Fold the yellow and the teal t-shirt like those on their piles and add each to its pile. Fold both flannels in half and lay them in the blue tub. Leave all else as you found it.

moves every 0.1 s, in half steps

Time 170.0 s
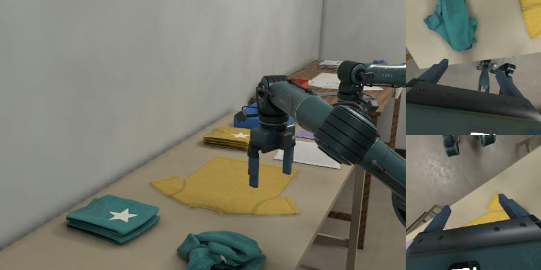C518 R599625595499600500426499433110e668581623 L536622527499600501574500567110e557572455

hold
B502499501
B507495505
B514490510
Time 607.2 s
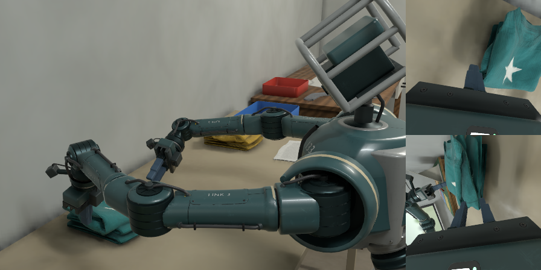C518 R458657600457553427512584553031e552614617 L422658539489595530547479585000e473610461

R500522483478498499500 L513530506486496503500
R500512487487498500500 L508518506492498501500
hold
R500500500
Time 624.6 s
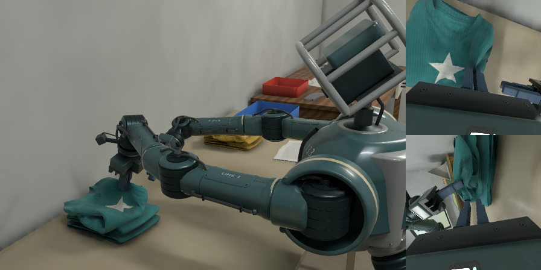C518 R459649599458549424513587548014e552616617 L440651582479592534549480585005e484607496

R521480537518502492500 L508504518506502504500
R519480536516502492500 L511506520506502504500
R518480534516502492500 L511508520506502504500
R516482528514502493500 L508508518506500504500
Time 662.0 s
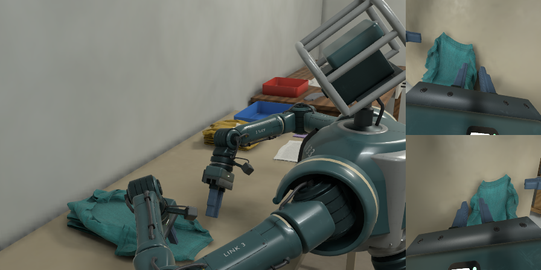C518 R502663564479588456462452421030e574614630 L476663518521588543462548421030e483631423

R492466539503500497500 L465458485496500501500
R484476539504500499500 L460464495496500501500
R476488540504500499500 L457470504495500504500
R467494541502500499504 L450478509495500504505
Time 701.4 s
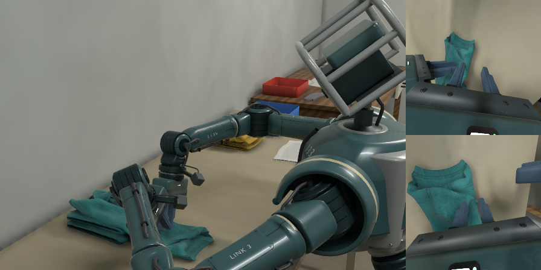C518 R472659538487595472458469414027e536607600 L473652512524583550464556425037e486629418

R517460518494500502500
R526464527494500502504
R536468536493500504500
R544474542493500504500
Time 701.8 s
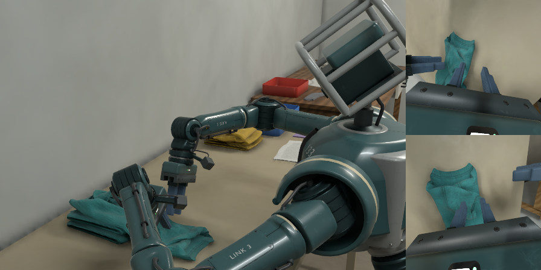C518 R478652544484593468459464416031e542604608 L473652512524583550464556425037e486629418

R550482546492500503500e555494555
R548490543492500503504
R545500539492500503500
R543506538492500503500
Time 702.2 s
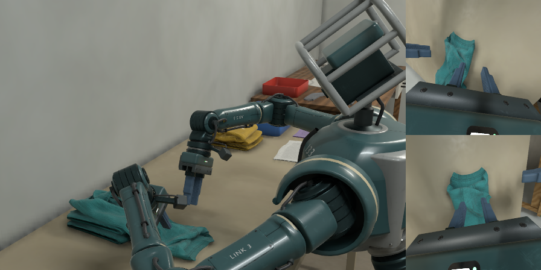C518 R488650553481591463460459418035e555605620 L473652512524583550464556425037e486629418

R542510536492500503500
R541514533494500502500
R538518531494500502500
R533518529494500502503
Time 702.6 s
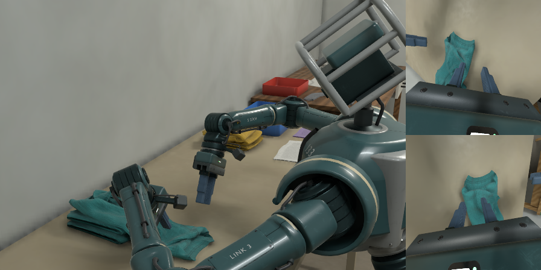C518 R497653560479589459461454420035e566608627 L473652512524583550464556425037e486629418

R524514519
R511508509
hold
hold
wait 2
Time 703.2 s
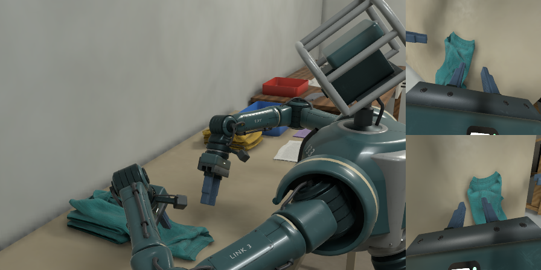C518 R499655562479588458461453421038e571610629 L473652512524583550464556425037e486629418

R497504497498498501500 L507510514
R494512494 L512522528498500501500e491506522
R491520492496500501500 L514530535496500501500e488508527
R490524491496500501500 L515534537497500503500
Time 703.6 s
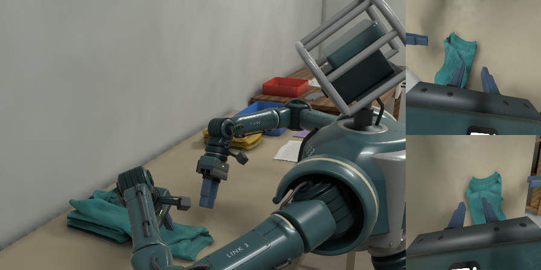C518 R498657561479588457462452421038e570611629 L475656517524584549464555425037e484630421

R492530490 L516538535497500503500
R494534487496498501500 L515542533494500502500
R494538487 L514544527
R494542489 L512546523496500501500
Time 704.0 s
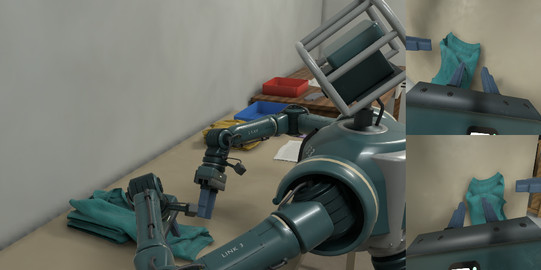C518 R496665559479586454463450422038e568615627 L478665524523586546463552423037e483634427

R494542489 L508544518
R496538489e492510494 L507538514499500503500
R498524494 L503522508
L501508502
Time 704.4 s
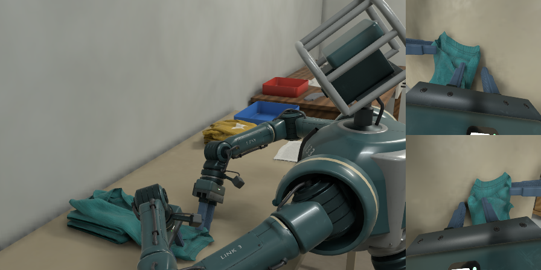C518 R495672557479587454463450422038e567618626 L480672527522587545462550422037e483637430

hold
hold
R498502501500500500492 L500504500500500500492
R498502501500502500485 L501506502499500498485
R498504501 L499506503
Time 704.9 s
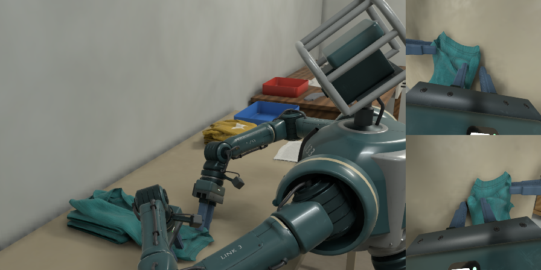C518 R495673557479587455462450422028e567618626 L480673527522587545462550422024e483638430

R498504501500500500487 L498502501500498500491
L500502500
R498502501500500500494 L500502500500500500494
R497502499 L500502500
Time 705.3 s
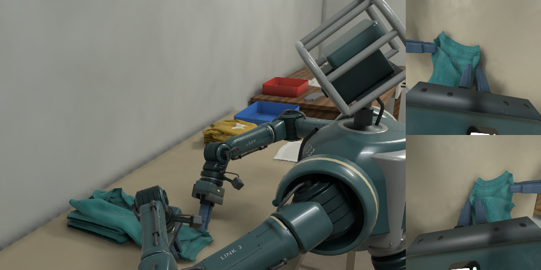C518 R495673557479587455462450422008e567618626 L480673527522587545463550422008e483638430

R497504499500500500495 L501504502500500500495
hold
R500502500 L500504500
L500502500
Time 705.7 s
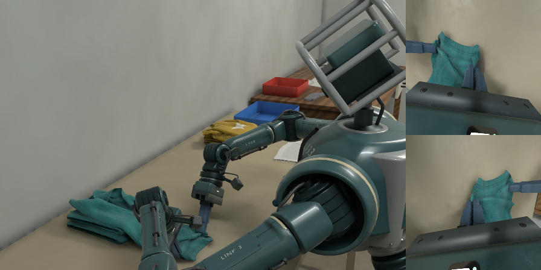C518 R495673557479586455462450422003e566619626 L480674528522587545463550422003e483638430

L500502500
hold
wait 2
R501492502497508499500 L498490501501494496500
R499482503492514496500 L496478501501486489500
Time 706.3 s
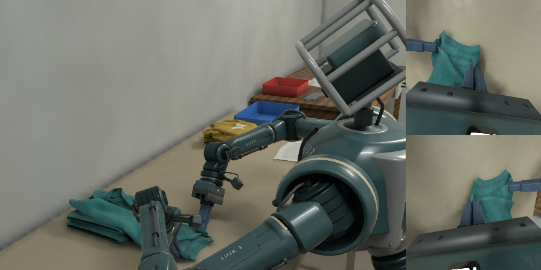C518 R495672557477586454459449424003e567619626 L479673528522586546467551421003e483638430

R499474503489518493500 L494472500502482487500
R497472503487520492500 L494470500502482487500
R497470503487522492500 L492468503501480485500
R497470503487522492500 L492468503501480485500
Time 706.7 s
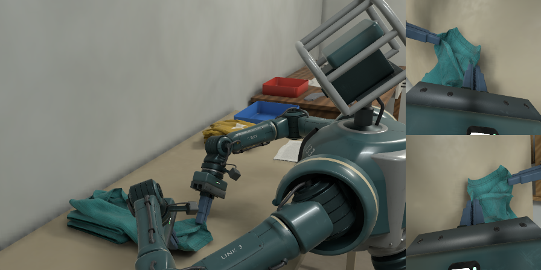C518 R494666558475583450446445436003e569617627 L478666528525583550484554418003e483637429

R497470503486522490500 L490470501500478483500
R495472504485522488500 L490472501500478481500
R494474506483522487500 L491474503499478479500
R492474507483522487500 L491474503499476479500
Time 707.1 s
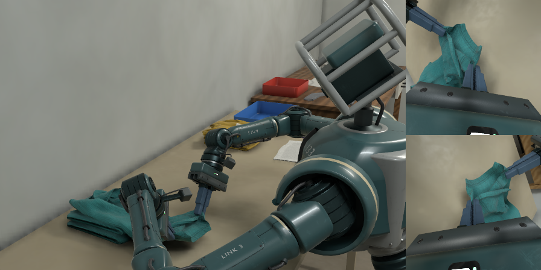C518 R493660559474579444432444453003e571617628 L476660528528579554505555417003e483635429

R489474506483524487500 L491474505499476479500
R489474506484524484500 L489474504499476479500
R487474506482524485500 L487474505500476477500
R486472507483524487500 L485474505500476477500
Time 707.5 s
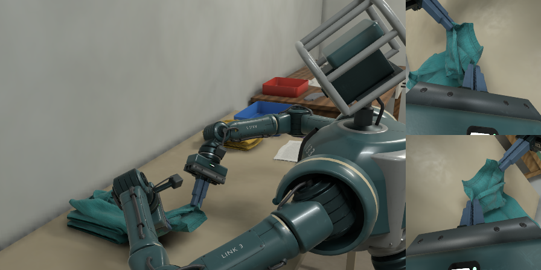C518 R491655560471574439419447473003e572616629 L474655529530574560529552420003e482635429

R486474509485524486500 L486474507499476477500
R484472510484524484500 L484472508497476480500
R482474510484522484500 L482474508497478478500
R480474509483522482500 L480474509497478478500
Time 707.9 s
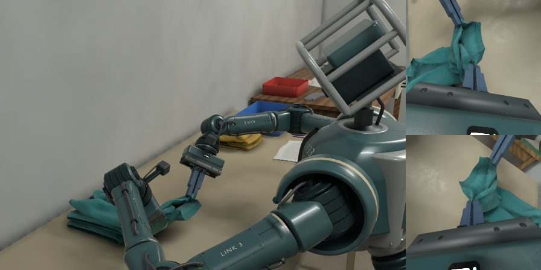C518 R487649562469570436411455494003e572615629 L470649531532570564550544426003e481634430

R480474511485520482500 L478474510495480479500
R479474512486520484500 L478472510495480479500
R477474512487520486500 L476474510495480479500
R477476512488518485500e490484497 L476476510495480480500
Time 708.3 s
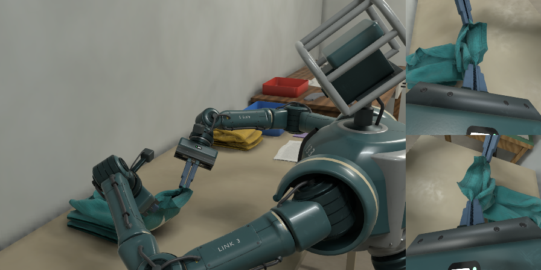C518 R482643565468567433407466512003e570614628 L465643533533568566567532433003e480632434

R477476512488518485500 L477478512496482482500
R477478512488516485500 L477478512496484482500
R477480512489516487500 L476482510497486484500
R480482511490514489500 L478484510497486486500
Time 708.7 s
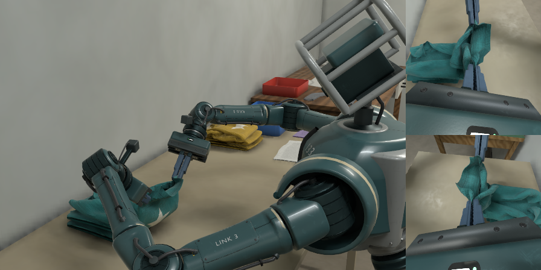C518 R477639567466565432406478525003e567611627 L460639536534565568578522441003e478630437

R489490506 L487488506
L496496501
L500500500500500500500
hold
R501500502
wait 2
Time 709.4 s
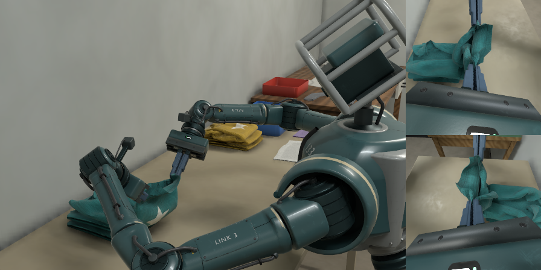C518 R477638568466564431406480527003e566611627 L459638536533565569580520443003e478629439

R489486506497508492500 L490488501497494492500
R479474512494514487500 L479476505494486487500
R472466516492516484500 L469466509492482484500
R469466519491518480500 L466466512492480482500
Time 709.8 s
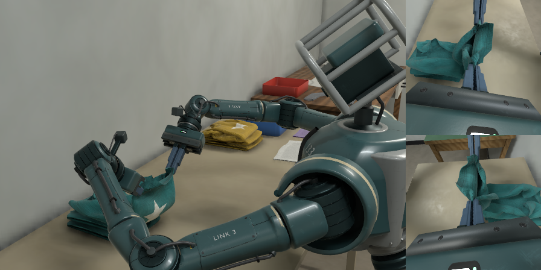C518 R473634570466564431407488535003e564608625 L455634537533564569585512449003e476626441

R463468521491522480500 L460468514491480480500e487468530
R461472522490522482500 L457472517491478480500e488468532
R460476524490522482500 L456476519492476482500e490472533
R460478524492522484500 L458478519492478484500
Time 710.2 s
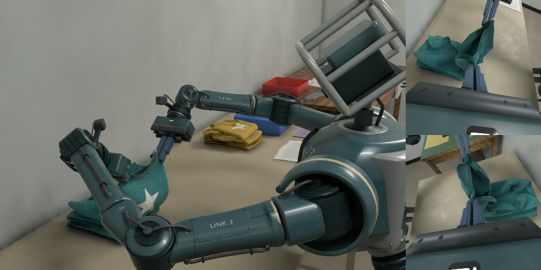C518 R465627575464564432413504550003e558605622 L446627541531564570593495463003e474620448

R461482522493522486500 L460484518493480486500
R467488520494518487500 L465488516494482487500
R479494513496510493500 L478494510496488493500
R493498504499504498500
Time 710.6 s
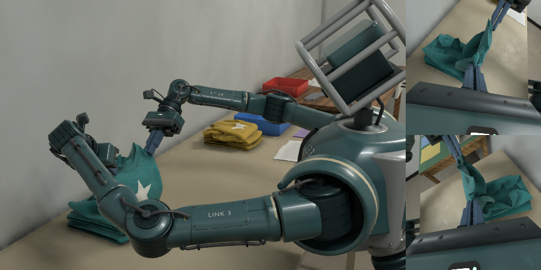C518 R458625579462564433421514559003e553602618 L439625544528564571596486475003e473616455

hold
hold
hold
L500500500
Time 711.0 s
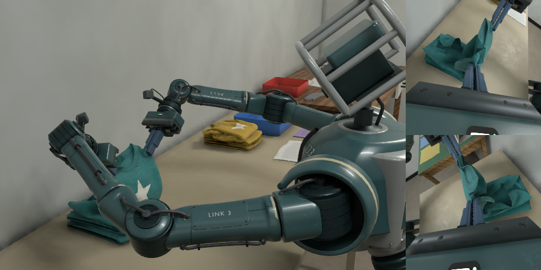C518 R458624579461564434421514560003e553602618 L439625544528564571596486475003e473616454

hold
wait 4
R482504510501508497500 L482502510499492498500
R464506519501518496500 L465506521499482496500
R453508524501524496500 L454510526497476497500
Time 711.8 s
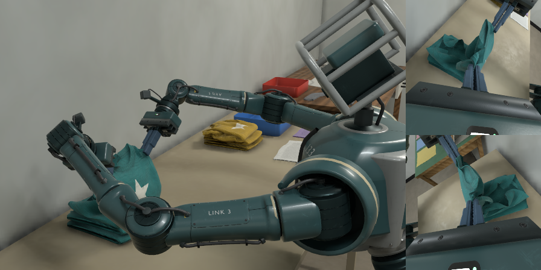C518 R454625580458565436425515564003e551602617 L436625546525564573597484481003e473616457

R452510527501526496500 L454510526496474499500
R452514527501528496500 L453512529496472499500
R452518527501530496500 L453516529497470497500
R454520526499532496500 L455520528498468494500
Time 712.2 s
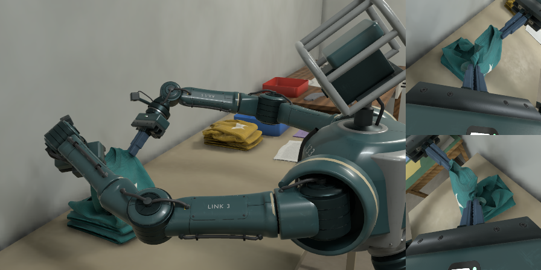C518 R444628586449566446440518578003e547601613 L426628552511566574598482501003e473614463

R457522523497532497500 L458520525500468494500
R461526522494532496500 L462526524502468493500
R463530521492532496500 L464532523502468493500
R467534520491532499500 L467534520502468493500e501506508
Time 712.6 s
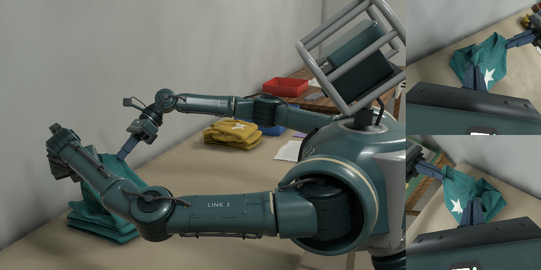C518 R436634591439566456460522589003e544603610 L417634557497565576594477524003e474615467

R469536519491532499500 L469534519501468491500
R470536519490530497500 L472536518503470490500
R474536515492528496500 L474538517504472492500
R477536512491528499500 L477538514504472492500
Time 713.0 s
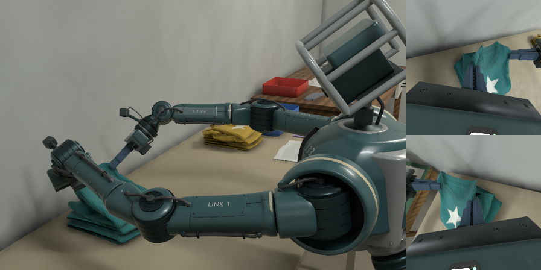C518 R429642595432565466481529594003e542606607 L411641561484564575585471544003e474617470

R481536513491526499500 L480536511505474490500
R483536512490522497500 L485536512505478490500
R484532510490520497500 L486532509504482492500
R491520503 L491520505501488496500
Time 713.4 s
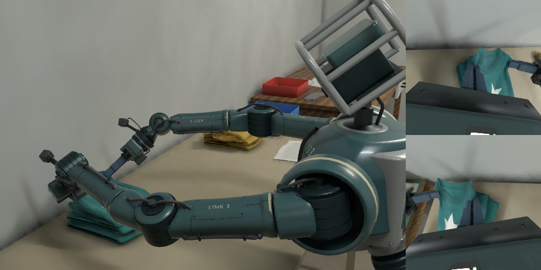C518 R426649597427564474498536593003e540609605 L407649563476563574575464556003e476621472

hold
hold
hold
hold
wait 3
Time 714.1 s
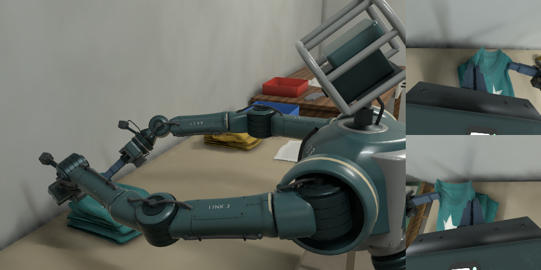C518 R425650597427564475499536593003e540609605 L407650563475563573573463557003e476621472

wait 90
R501502502500502500500 L500504500502498499500
R499508503498504501500 L500508500
R499510503498504501500 L498512501501496497500
R499512503497504499500 L499510503501496497500
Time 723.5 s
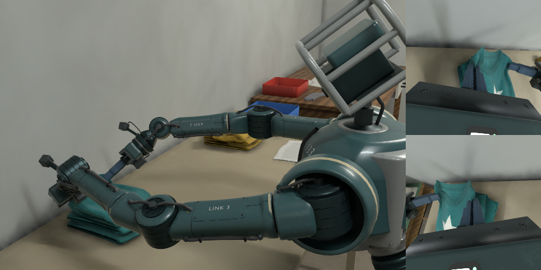C518 R425651598426563475501537593003e540610605 L406651563474563573572462558003e476622472

R499510503497506499500 L499512504501496497500
R501512502496506499500 L501512502501496497500
R501512502 L501512502501494497500
R501510502497504499500 L498512501501494497500
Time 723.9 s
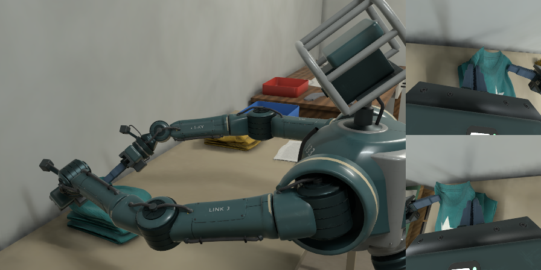C518 R425654598426563476504539592003e540611605 L406653564473563573569460560003e476623472

R499510503497506499500 L499512503501496497500
R501512502496504499500 L501510502501496496500
R501512502496504499500 L501510502501496496500
R501512502495504498500 L501512502502496495500
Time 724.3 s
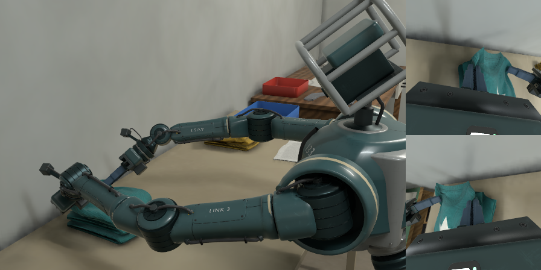C518 R425656599426563477507542591003e540612605 L406656564472563573566458562003e477624473

R501512502495504498500 L501512502502496495500
L500508500
R500502500498502501500
R500500500
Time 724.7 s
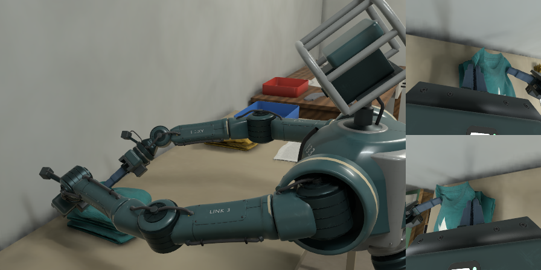C518 R425657599426563477509544589003e540613605 L407658565472563573564456563003e477625473

hold
hold
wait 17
R500500500500500500517 L500500500500498500517
hold
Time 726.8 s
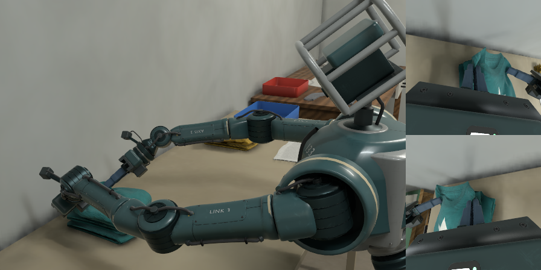C518 R425658599426563477509544589006e540613605 L407657565472563573564456563009e477625473

hold
hold
hold
hold
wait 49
